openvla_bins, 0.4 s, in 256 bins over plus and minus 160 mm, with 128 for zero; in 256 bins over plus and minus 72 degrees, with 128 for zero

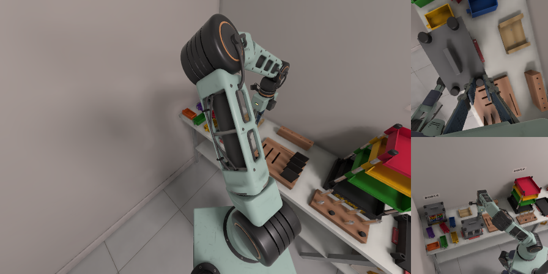R 252 -67 711, 0 63 78, 79 -48 38, 22. Base. Camera 646, 0 -63 -78

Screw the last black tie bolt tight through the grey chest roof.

128 128 128 129 186 198 0 128 128 128
